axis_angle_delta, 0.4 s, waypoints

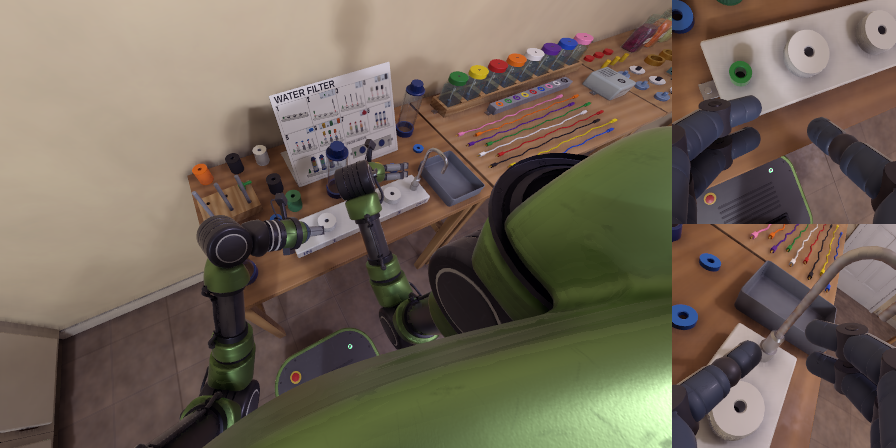R 466 -416 168, 7 -92 -38, -78 -29 55, 28, tips 0 -23 146, 12 22 147, -12 22 147. L 396 -96 165, 36 -37 -85, -43 -88 20, 30, tips 0 24 145, 12 -23 147, -12 -23 147. Base. Camera 92 -31 726, 45 -23 -87, -45 -89 0

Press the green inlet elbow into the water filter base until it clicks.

right position: 0.0 0.0 10.0; gripper: 2.8; thumb: 0.0 0.0 0.0; index: 0.0 0.0 0.0; middle: 0.0 0.0 0.0
left position: 0.0 0.0 10.0; thumb: 0.0 0.0 0.0; index: 0.0 0.0 0.0; middle: 0.0 0.0 0.0
base: 0.0 0.0 0.0
